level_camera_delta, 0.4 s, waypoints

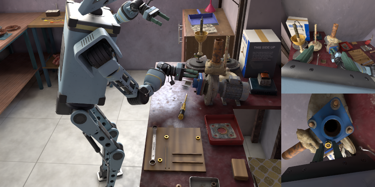R 285 870 1504, 98 16 -14, -11 94 31, 27. L 110 593 1706, 79 39 -48, -52 0 -85, 90. Base. Camera 1773, -3 55 83, 100 6 0

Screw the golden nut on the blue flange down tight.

R500500500399484514500 L500500500500500500500 B500500500
